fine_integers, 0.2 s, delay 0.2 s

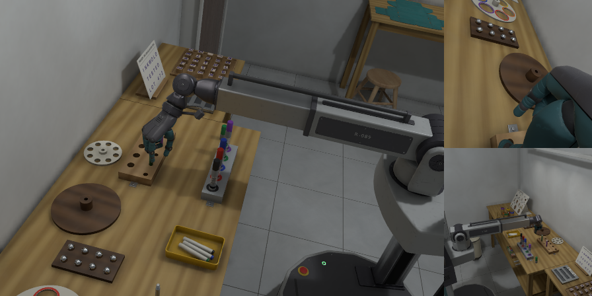R 818 -48 127, -7 5 -100, 73 68 -2, 16, tips 15 23 122, 16 72 123, 6 36 87, -9 32 78, -18 32 70. Camera 711 992 1021, -6 -78 -62, -99 -3 13
81783,-4840,12749,-12262,-27973,-282,1599,1513,2289,12179,1550,7177,12269,629,3598,8707,-882,3154,7826,-1804,3200,6985

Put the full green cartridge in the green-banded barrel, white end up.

84589,-11371,13713,-14045,-28018,11,1630,1524,2264,12182,1543,7204,12268,620,3573,8643,-860,3167,7680,-1782,3199,7106
